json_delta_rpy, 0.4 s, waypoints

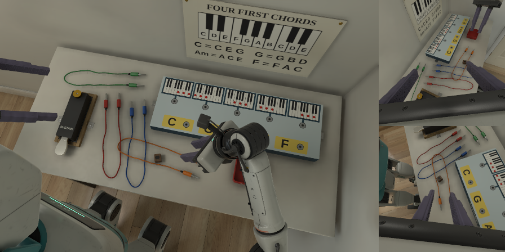R 418 -185 200, -9 50 -86, 97 -16 -20, 40. L 364 191 337, 50 -55 -67, -71 -70 4, 128. Base. Camera 246 -295 994, 28 18 -94, 45 -89 -3

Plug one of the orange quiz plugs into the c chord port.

{"right": {"position": {"x": 11.7, "y": 6.7, "z": -44.0}, "rotation": {"roll": -27.3, "pitch": -0.3, "yaw": 3.4}, "grip": 0.28}, "left": {"position": {"x": -0.3, "y": -0.1, "z": 0.3}, "rotation": {"roll": -0.1, "pitch": 0.0, "yaw": -0.1}}, "base": {"forward": -0.2, "left": 0.0, "turn_left": 0.0}}
